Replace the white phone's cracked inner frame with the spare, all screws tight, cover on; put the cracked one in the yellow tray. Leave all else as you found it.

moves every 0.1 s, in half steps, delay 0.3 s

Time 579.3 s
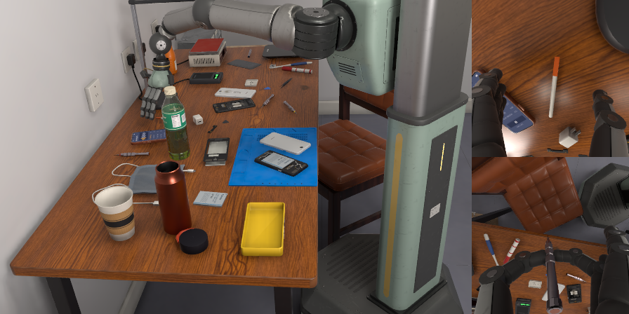C530 R586635721500600500513500401005t500487629i523581644m500510631r477581644e657550707 L421678662491599487559516579126t500574645i523426647m500427647r477426647e475585616

L580440482505444499500t500490500i500510500m500510500r500510500
L580456482504442498500t500491500i500510500m500510500r500510500e483464458
L582478483504440498500t500492500i500510500m500510500r500510500e488468465
L584494484504438498500t500494500i500503500m500504500r500504500e487478462
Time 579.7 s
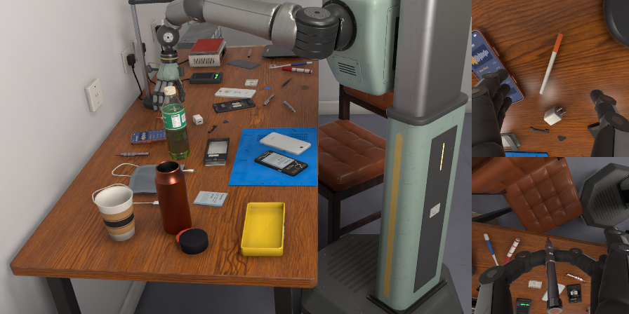C530 R586635721500600500513500401005t500487629i523581644m500510631r477581644e657550707 L436668659496599488526512596108t500565645i523438647m500439647r477438647e469575604

L582498483504438500500t500494500i500504500m500504500r500504500e486488464
L585500483504438500500i500499500m500499500r500499500e489492468
L585500483504438500500t500494501i500506500m500506500r500506500e488500470
L584498484504438500500t500502500i500500499m500501500r500501500e490498473
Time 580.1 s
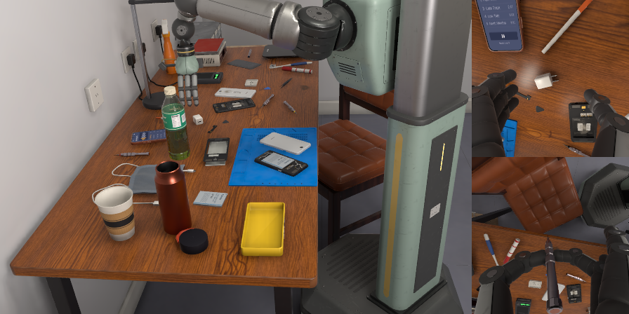C530 R586635721500600500513500401005t500487629i523581644m500510631r477581644e657550707 L454667656501600490480510598094t500557646i523445647m500446647r477445647e465569595

L582500483504440500500t500500499i500503499m500502499r500502499e494494478
L584500484504440500500t500496500i500502500m500503500r500502500e494500483
L584498484503438502500t500478499i500511501m500511500r500511500e494508490
L584498484503438502500t500499499i500501500m500499500r500499500e498504496
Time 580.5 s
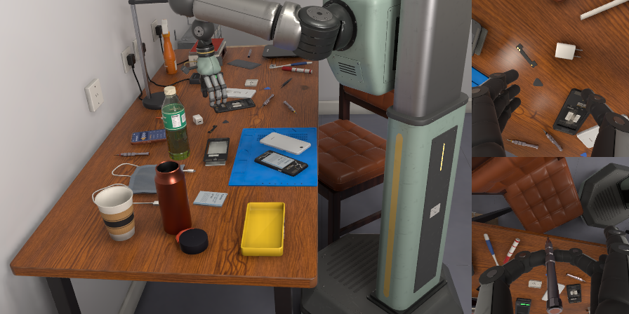C530 R586635721500600500513500401005t500487629i523581644m500510631r477581644e657550707 L470667653503600494443506582091t500556646i523447646m500448647r477447647e463568588

L584500484503438502500t500503499i500498500r500497500e504492505
L584500484503438502500e508488514
L582502483502440504500
L581504485501442503500
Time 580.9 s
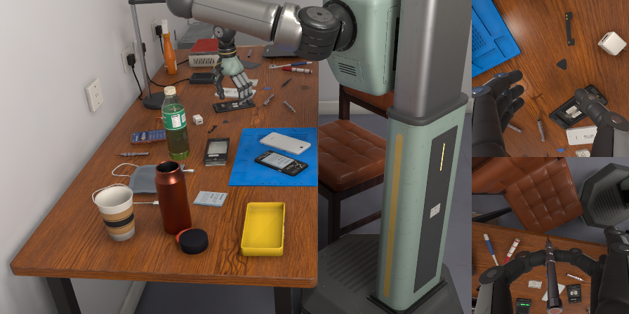C530 R586635721500600500513500401005t500487629i523581644m500510631r477581644e657550707 L488667650503600498413503549081t500549645i523451647m500450647r477450647e463568587

L581504485502442501500
L560504489502454501500t500501500
L527502493
L507498497500494500500
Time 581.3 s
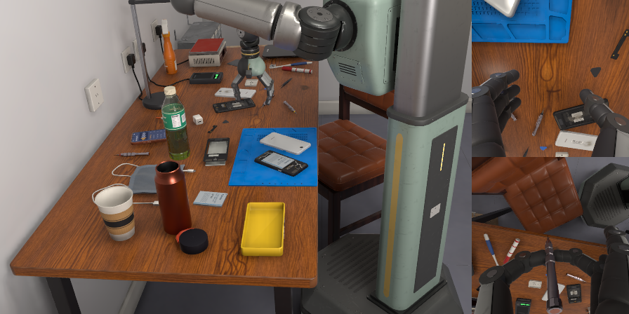C530 R586635721500600500513500401005t500487629i523581644m500510631r477581644e657550707 L508668646500600500400500502087t500553645i523448647m500448647r477448647e465568593

hold
hold
B499499503
L501500498 B497498510
